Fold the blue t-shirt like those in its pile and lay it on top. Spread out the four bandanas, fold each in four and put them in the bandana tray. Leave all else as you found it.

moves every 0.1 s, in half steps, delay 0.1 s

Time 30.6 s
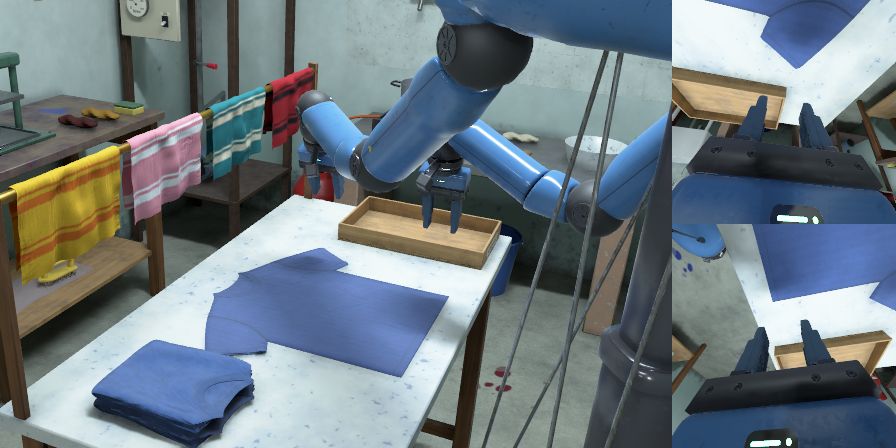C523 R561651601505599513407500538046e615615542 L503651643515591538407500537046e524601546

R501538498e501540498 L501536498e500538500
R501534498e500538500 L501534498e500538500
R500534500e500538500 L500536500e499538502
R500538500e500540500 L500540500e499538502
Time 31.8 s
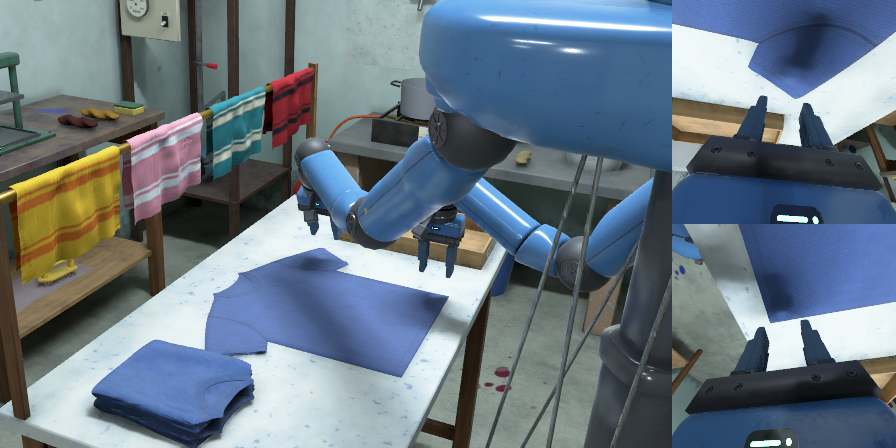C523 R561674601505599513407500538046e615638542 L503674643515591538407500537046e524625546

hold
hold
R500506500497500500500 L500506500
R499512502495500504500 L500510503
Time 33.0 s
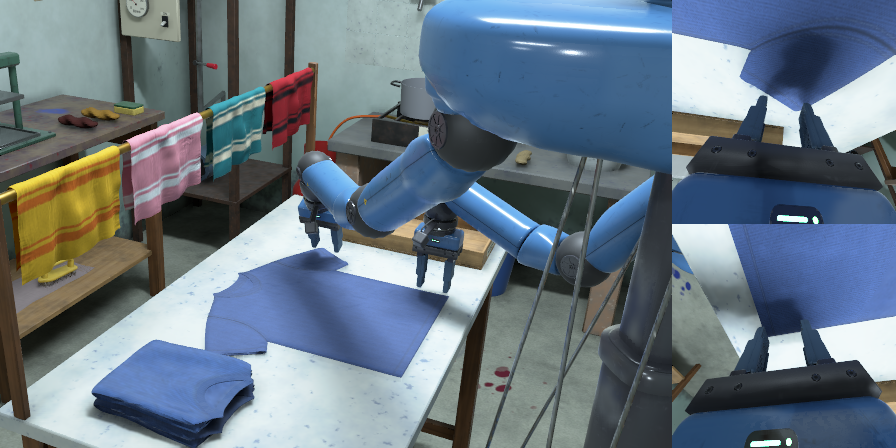C523 R561685602500600501407500538046e616637545 L503684645514593535408500538046e523620550

R501518498 L500518500
R500512500 L500512500
R500506500500500500497
L500502500499500502497
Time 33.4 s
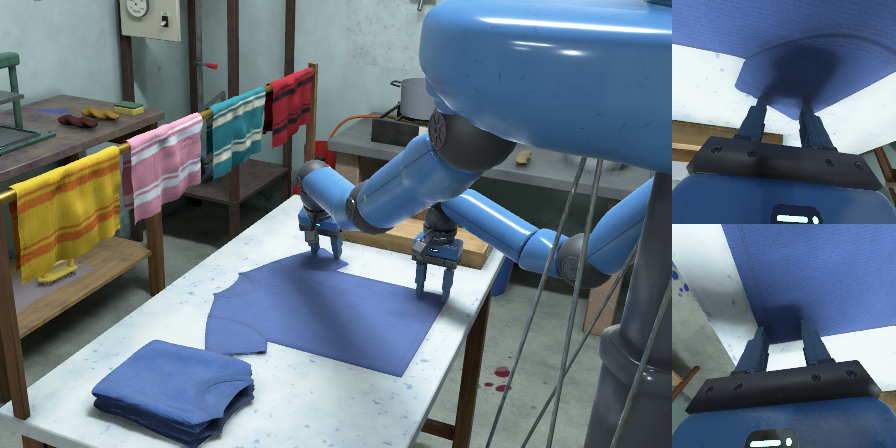C523 R560689602500600500407500538046e617638545 L504688645514592535408500538046e523619551

hold
R500504500500500500496
L500502500500500500496
R500504500500500500503 L500502500500500500510
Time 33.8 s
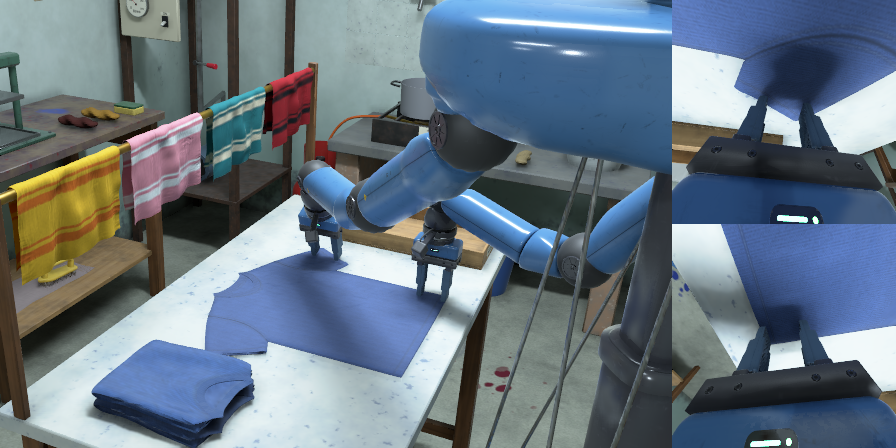C523 R560689602500600500407500538042e617638545 L504688645514593535408499538045e523619551

L500502500500500500503
hold
hold
R501506498500500500493 L500504500498500499497
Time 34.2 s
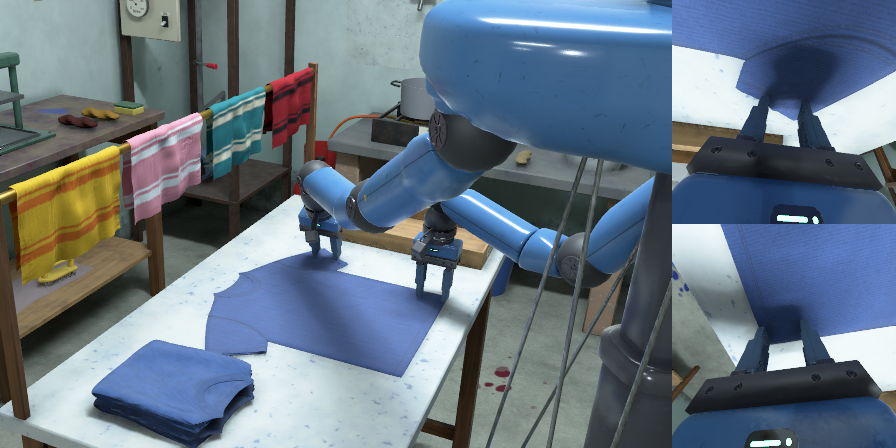C523 R560689602500600500407500538045e616637545 L504688645514593535408499538042e523619551

R500506500500500500490 L500504500498500499490
R499508502 L503504500500500500492
R497508500 L503504500500500500490
R496506502500500500490 L506504499
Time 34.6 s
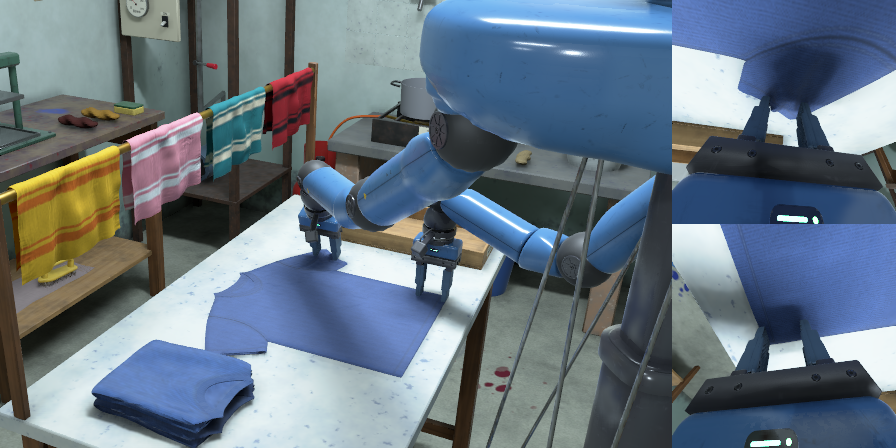C523 R560689602500600500407500538039e616637545 L504688645514593535407500538039e523619552

R496506502500500500490 L506504499500500500490
R496508502500500500492 L504504498500500500490
R494506501500500500490 L506504499500500500490
R494506501 L506504499500500500490
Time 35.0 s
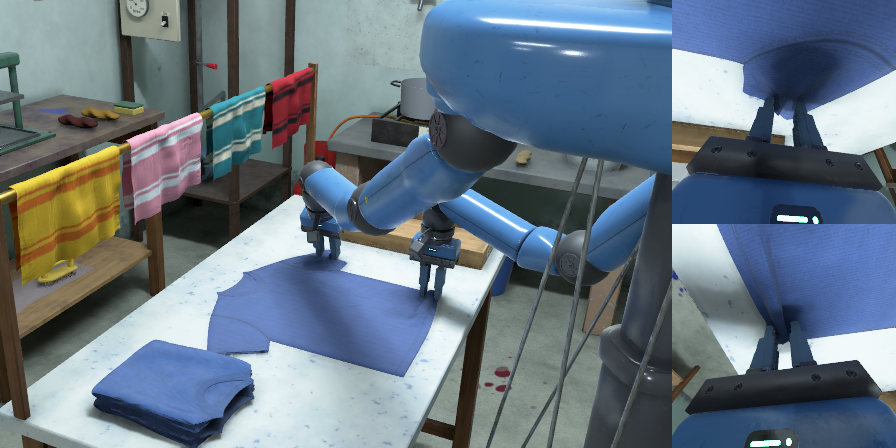C523 R559689602500600500408500538021e615637546 L505688645514593535407500538029e524620551

R495508504500500500494 L507504498500500500490
R495506504 L507504498498500499490
R493506502500500500497 L506504499498500499490
R493508502 L506504499500500500490
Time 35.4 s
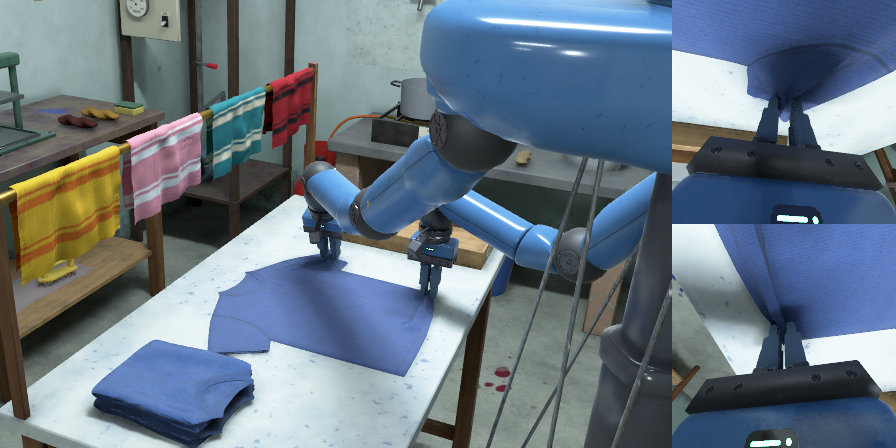C523 R558689603500600500408500538010e615636546 L506688644514593535407500538019e525621550

R496508502 L506504499500500500490
R496506502 L506504499500500500490
R496508502 L504504498500500500495
R493508502 L504504498
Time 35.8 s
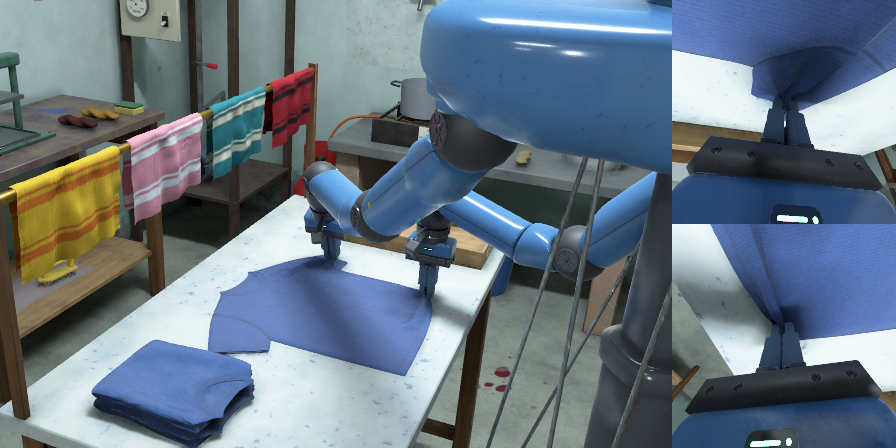C523 R557689603500600500407500538006e614635547 L507688644514593535407499538009e525623549

L506504499498500499493
L504504501498500499493
R499506502
hold
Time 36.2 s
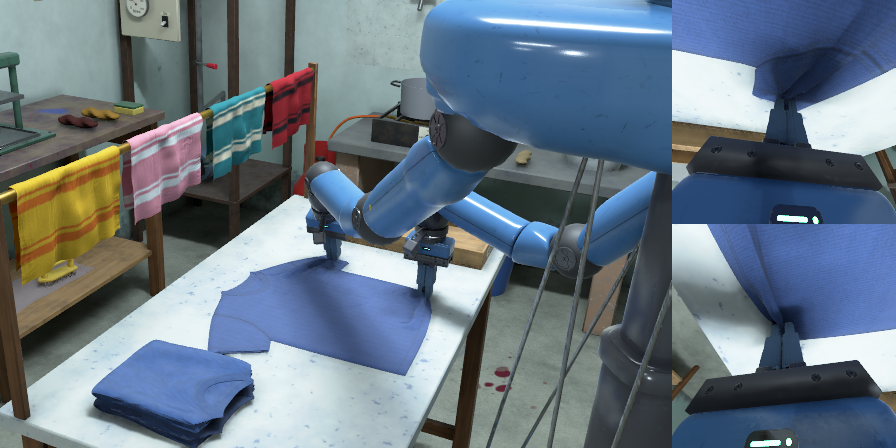C523 R557689603500600500407500538006e613634547 L508688644514593535407500538004e526623549

hold
hold
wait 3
R500502503502500501500 L500494500
R501494506 L500480500500500500500
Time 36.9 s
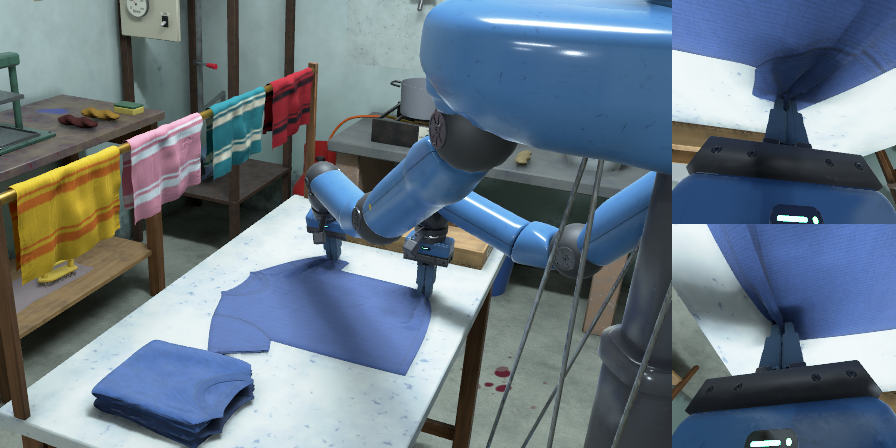C523 R556689603500600500407500538006e613635547 L508688643514593534407500538005e526623549

R503484510503500502500 L500462500
R506472512506500502495 L500448497499498502500
R507462513508500503500 L500434497499498504500
R506456515508500503500 L501428498499500504500
